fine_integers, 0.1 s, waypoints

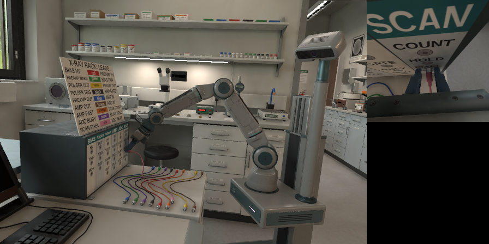R 708 -192 99, 57 -20 -80, -34 -94 -1, 26. Base. Camera 712 1079 439, -21 -97 -15, -98 21 6
70816,-19246,9886,28381,-4993,9597,2615,0,0,0

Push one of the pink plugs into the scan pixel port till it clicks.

70592,-19461,9967,28341,-4919,9638,2652,-43,0,-7
